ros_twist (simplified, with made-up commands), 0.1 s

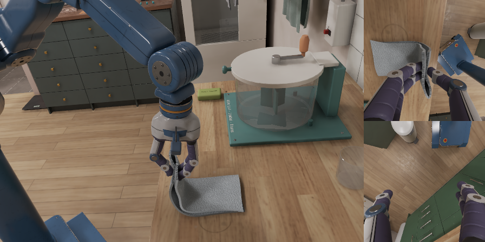R 521 -384 203, 1 0 -100, -1 100 0, 126, tips 0 -75 146, 12 74 147, -12 74 147. L 622 324 90, -10 -10 -99, -68 -72 14, 4, tips 0 13 146, 12 -7 148, -12 -8 148. Camera 1020 59 527, -66 50 -55, 66 74 -13

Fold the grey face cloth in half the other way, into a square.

right_twist: {linear: {x: 0.000, y: 0.000, z: 0.000}, angular: {x: 0.00, y: 0.00, z: 0.00}}
right_gripper: {position: 0.126}
right_thumb: {thumb_x: 0.000, thumb_y: 0.000, thumb_z: 0.000}
right_index: {index_x: 0.000, index_y: 0.000, index_z: 0.000}
right_middle: {middle_x: 0.000, middle_y: 0.000, middle_z: 0.000}
left_twist: {linear: {x: 0.116, y: 0.120, z: 0.013}, angular: {x: 0.17, y: -0.13, z: -0.01}}
left_gripper: {position: 0.000}
left_thumb: {thumb_x: 0.000, thumb_y: 0.000, thumb_z: 0.000}
left_index: {index_x: 0.000, index_y: 0.000, index_z: 0.000}
left_middle: {middle_x: 0.000, middle_y: 0.000, middle_z: 0.000}
